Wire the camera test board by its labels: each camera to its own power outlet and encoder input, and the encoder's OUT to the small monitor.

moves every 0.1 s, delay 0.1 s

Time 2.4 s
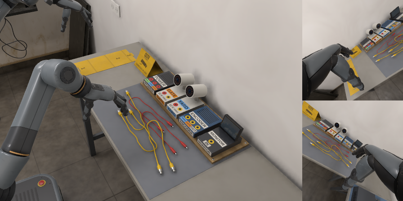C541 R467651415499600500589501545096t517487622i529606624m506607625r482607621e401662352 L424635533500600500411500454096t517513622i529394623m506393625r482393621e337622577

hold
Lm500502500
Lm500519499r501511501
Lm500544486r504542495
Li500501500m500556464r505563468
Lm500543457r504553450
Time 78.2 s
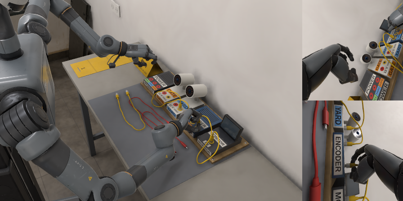C541 R559709463588545513509457590000t514535606i525557609m506545563r486543556e467682362 L503677527551581529414550512012t517474608i526434609m506456575r487460567e388609553

hold
R499503498t506516493i499482488r500500501
R499504497t506521489i498478483
R499505497t507522488i498477482
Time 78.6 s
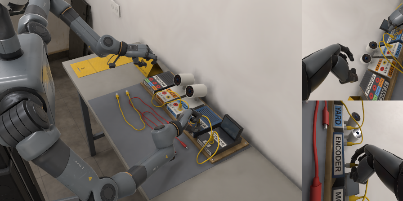C541 R559709462588545513509456590000t514535606i525557609m506545563r486543556e467682361 L503677527551581529414550512012t517474608i526434609m506456575r487460567e388609553

R499507496
R500509495
R500510495i498476482
R500512494
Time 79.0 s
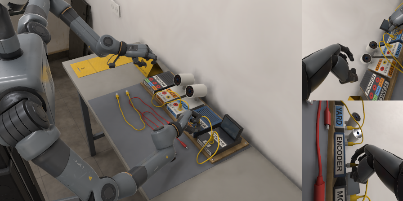C541 R559710462588545514508456589000t514537606i525557609m506545563r486543557e468681361 L503677528551581529414550512012t517474608i526434609m506456575r487460567e388609553

R501512494
R501512493
R501513492
R502513492
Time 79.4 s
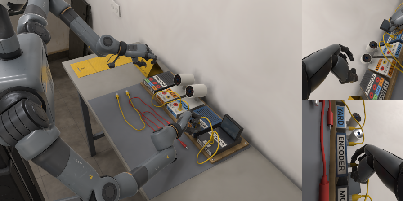C541 R558711462589544514508455589000t512538605i525557610m506545563r486543557e469680360 L503677528551581529414550512012t517474608i526434609m506456575r487460567e388609553

R502513492
L503500498
hold
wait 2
R501508494
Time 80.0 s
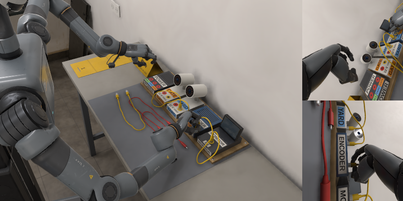C541 R558711462588544514508455589000t512538605i525558610m506545563r486543557e469680360 L503677528551581529414550512012t517474608i526434609m506456575r487460567e388609553

R501503497
R501501498
R500500498t509520489 L500500499
R500500498t507513493i498482488m500499503r500499502
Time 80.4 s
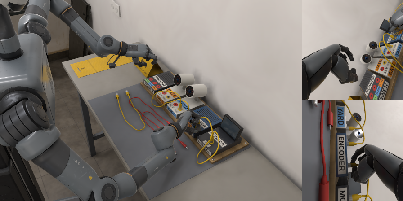C541 R558711462588545514509456589000t512538605i525557610m506545563r486543557e468681361 L504677527551581529414550512012t517474608i526434609m506456575r487460567e388610553

Rt505500500i500497496m500498507r500498506
R501500498t504490502i501507499m500500507r500499507
Rt504489502i501509499m500499508r500499506 L500500500
Rt504489502i501508499m500500506r500499507
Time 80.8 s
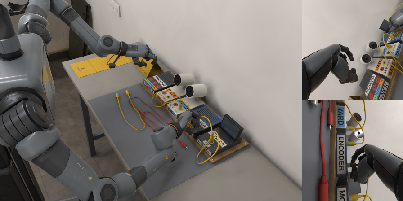C541 R558711462588545513509457590000t515535606i525560609m506544569r487541562e467682361 L503677527551581529414550512012t517474608i526434609m506456575r487460567e388609553

Rt501495501i500506500r500499506
Rt500499500i500501500r500499505
Rm500501501
R500500501i500498500r500500499
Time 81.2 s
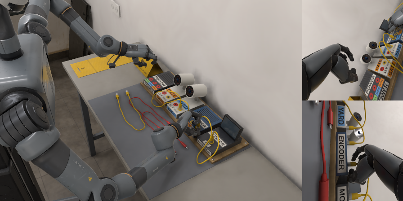C541 R558711462588545513509457590014t518525608i526568609m506543575r487540569e467682361 L503677527551581529414550512012t517474608i526434609m506456575r487460567e388609553

Rr500500498
Rr500500497
Rr500500498
R499500499 L501500498
R497499499 L502502493498499501500
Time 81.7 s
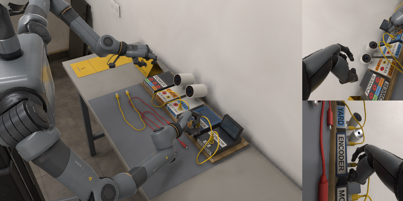C541 R558711462588545513509457590013t517526608i526566609m506544575r487540567e467682361 L503677527551581529414550512012t517474608i526434609m506456575r487460567e387609553

R492497499 L503505486496497502500
R484494499 L506510474492494503500
R478490497 L508514464488492504500
R472484493501500500500 L510519453485490506500
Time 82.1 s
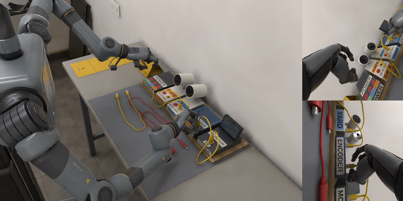C541 R556710462588546513509457590013t517526608i526566609m506544575r487540567e464684360 L504679523549583527413549507012t517474608i526434609m506456575r487460567e392613554

R469480486501501500500 L512522446483488507500e549535498
R473477474503503502500 L513523441482488508500e554537491
R481476463504505505500 L513523441482487508500e554538484
R492475450506508508500 L513523440481487508500e551539478
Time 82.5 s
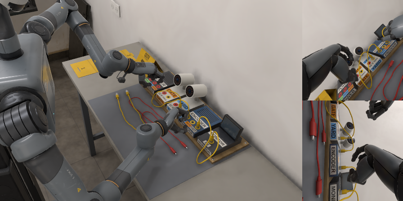C541 R543702455587547513511455589013t517526608i526566609m506544575r487540567e457684349 L510689499537592510410538479012t517474608i526434609m506456575r487460567e412627553

R501476441508510510500 L512523441481487507500e546537473
R506476435509511511500 L512522442481487507500e542536468
R508476433509512512500 L513522441481488507500e537535464
R508476433509512512500 L512523443482489507500e531534462
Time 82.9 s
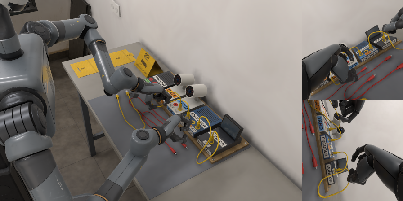C541 R542692431581558507529449581013t517526608i526566609m506544575r487540567e453675330 L516700474527596489414519453012t517474608i526434609m506456575r487460567e432644542

R509475432509512512500 L511523446484489506500e525531461
R509476433508512512500 L509523453487491505500e519526463
R508475434508512511500e479454470 L508522460490494503500e514521467
R507478440508511510500 L506519470494496502500
